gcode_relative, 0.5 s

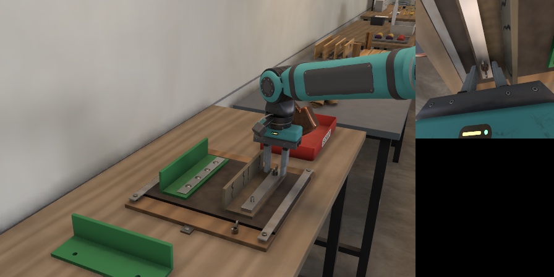R 558 -210 895, 0 0 -100, 99 11 0, 32. Camera 149 714 1402, 51 -76 -39, -83 -56 1

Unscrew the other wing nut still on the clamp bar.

G91 G1 X0.3 Y0.6 Z-0.3 A0.0 B0.0 C0.0 S0.0
